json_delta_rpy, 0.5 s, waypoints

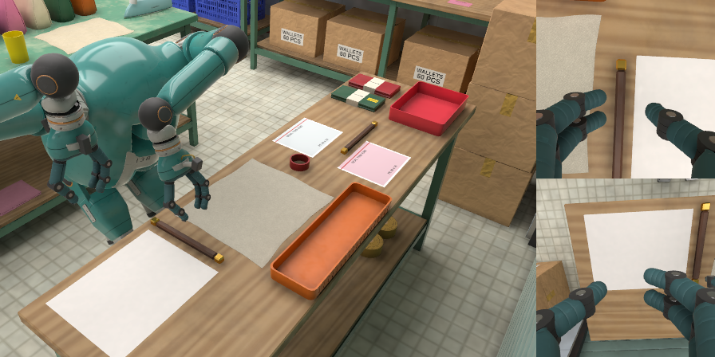R 411 -401 288, 1 0 -100, 0 100 0, 34, tips 0 -26 146, 12 25 147, -12 25 147. L 480 -193 136, 37 0 -93, 0 -100 0, 36, tips 0 27 146, 12 -26 147, -12 -26 147. Base. Camera 1108 -788 867, -46 66 -60, 81 59 3

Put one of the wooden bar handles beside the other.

{"right": {"position": {"x": 0.0, "y": -0.2, "z": -0.1}, "grip": 0.28, "thumb": {"thumb_x": 0.0, "thumb_y": -0.7, "thumb_z": -0.6}, "index": {"index_x": 0.0, "index_y": 0.4, "index_z": 0.1}, "middle": {"middle_x": 0.0, "middle_y": 0.4, "middle_z": 0.1}}, "left": {"position": {"x": -34.2, "y": 7.3, "z": -82.5}, "rotation": {"roll": -0.3, "pitch": 20.2, "yaw": -0.5}, "grip": 0.27, "thumb": {"thumb_x": 0.0, "thumb_y": -1.0, "thumb_z": 0.0}, "index": {"index_x": 0.0, "index_y": 0.2, "index_z": 0.1}, "middle": {"middle_x": 0.0, "middle_y": 0.2, "middle_z": 0.1}}, "base": {"forward": 0.0, "left": -0.1, "turn_left": 0.0}}
